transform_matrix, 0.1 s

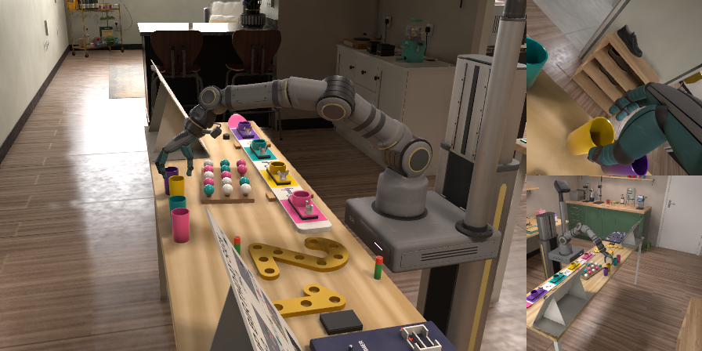R 641 -155 88, 0 0 -100, 100 -3 0, 50, tips 13 8 105, 18 70 105, 3 70 105. Base. Camera 785 1143 589, -26 -89 -36, -96 27 2
matrix: 0.027 1.000 -0.002 0.641 1.000 -0.027 0.003 -0.155 0.003 -0.002 -1.000 0.088; gripper: 0.050; thumb: 0.013 0.008 0.105; index: 0.018 0.070 0.105; middle: 0.003 0.070 0.105
base: 0.000 0.000 0.000

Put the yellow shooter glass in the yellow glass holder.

matrix: 0.027 1.000 -0.002 0.640 1.000 -0.027 0.002 -0.156 0.002 -0.002 -1.000 0.069; gripper: 0.049; thumb: 0.013 0.010 0.105; index: 0.018 0.069 0.105; middle: 0.003 0.069 0.105
